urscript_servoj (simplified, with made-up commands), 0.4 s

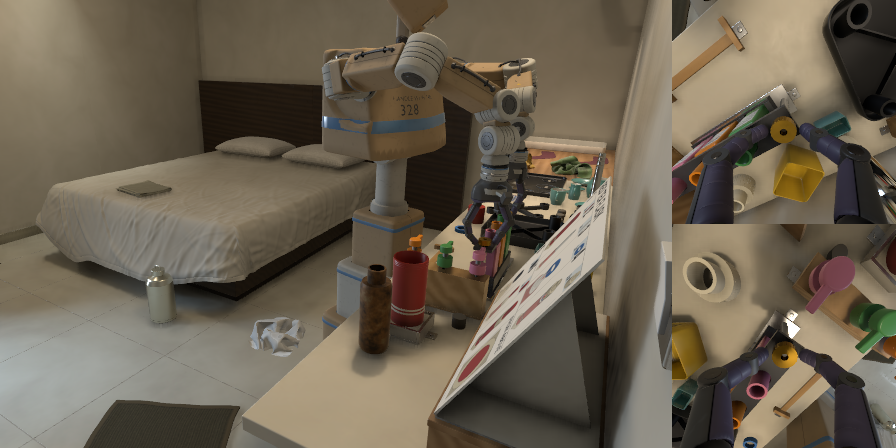R joints 103 18 -127 83 -58 16 -69, 444 -224 152, -1 0 -100, -70 -71 0, 35, tips 0 -26 146, 0 25 146. L joints 94 -10 -110 68 -72 11 62, 394 26 151, -1 0 -100, 31 95 0, 36, tips 0 26 146, 0 -26 146. Torso joints 590. Base. Camera 858 -1225 544, -63 70 -33, 74 67 1
right: servoj([1.7977, 0.3114, -2.2134, 1.4496, -1.0192, 0.2767, -1.2126])
right: rq_move(184)
right: set_thumb([0.000, -0.026, 0.146])
right: set_index([0.000, 0.025, 0.146])
left: servoj([1.6443, -0.1797, -1.9253, 1.1882, -1.2519, 0.1986, 1.0736])
left: rq_move(183)
left: set_thumb([0.000, 0.026, 0.146])
left: set_index([0.000, -0.026, 0.146])
set_torso([0.590])
set_base([0.000, 0.000, 0.0000])

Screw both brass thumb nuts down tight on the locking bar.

right: servoj([1.8072, 0.3002, -2.2277, 1.4469, -1.0145, 0.2899, -2.1695])
right: rq_move(187)
right: set_thumb([0.000, -0.024, 0.146])
right: set_index([0.000, 0.024, 0.146])
left: servoj([1.6446, -0.1721, -1.9177, 1.2021, -1.2521, 0.1884, 2.0368])
left: rq_move(186)
left: set_thumb([0.000, 0.024, 0.146])
left: set_index([0.000, -0.024, 0.146])
set_base([0.000, 0.000, 0.0002])
